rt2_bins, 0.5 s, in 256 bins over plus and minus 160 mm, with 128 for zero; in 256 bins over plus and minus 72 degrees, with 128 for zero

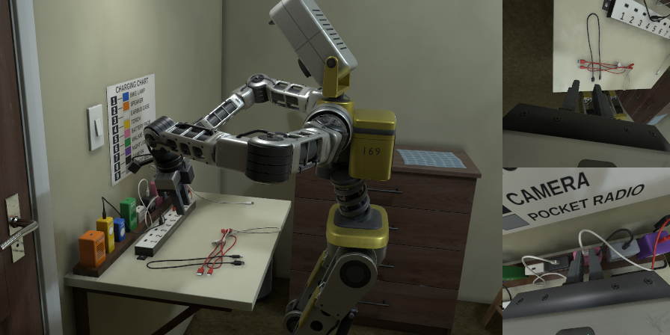R 622 -143 125, 67 -1 -74, 1 -100 1, 11. L 375 315 212, -11 -34 -93, 0 -94 35, 26. Base. Camera -22 1434 672, 19 -94 -29, -98 -21 3

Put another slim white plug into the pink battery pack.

0 128 128 128 128 128 128 195 128 128 128 128 128 128 195 128 128 128
